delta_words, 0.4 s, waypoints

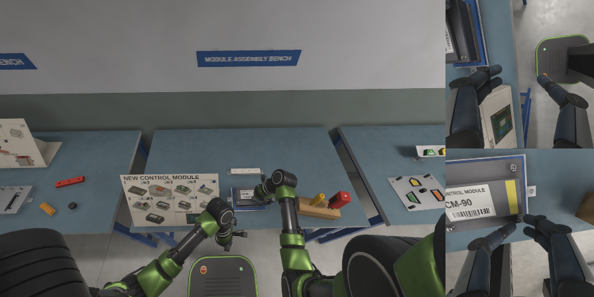R 196 882 305, 13 99 -1, 99 -13 2, 11, tips 0 -14 145, 12 14 147, -12 13 146. L 37 861 158, 25 95 19, -14 23 -96, 58, tips 0 38 145, 12 -37 147, -12 -37 146. Base. Camera 968, 0 82 58, 100 0 0

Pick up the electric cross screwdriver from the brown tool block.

R up 12 open 2t500500500i500500500m500502500 L open 1t500500500i500499500m500499500 B500500500
